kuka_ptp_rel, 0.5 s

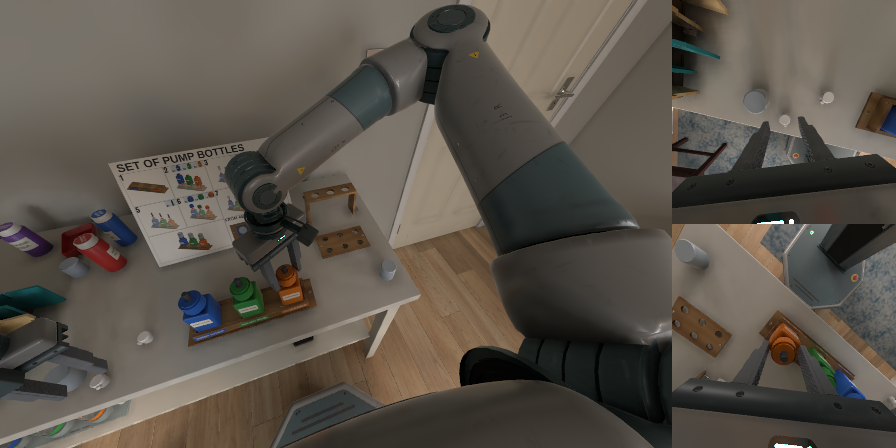R joints 110 14 -108 126 -82 69 76, 434 -2 927, 0 0 -100, -52 85 0, 54. L joints 89 86 -99 139 -99 83 -104, 377 417 859, 0 0 -100, 39 -92 0, 52. Torso joints 657. Base. Camera 152 -23 1383, 64 -22 -74, -32 -95 1

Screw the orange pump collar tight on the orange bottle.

R: PTP_REL {A1 -2.44, A2 0.55, A3 2.73, A4 -0.11, A5 -0.98, A6 3.34, A7 -54.45}
L: PTP_REL {A1 0.09, A2 0.02, A3 0.07, A4 0.02, A5 0.13, A6 0.10, A7 -0.02}
SET_torso({t1 -0.8})
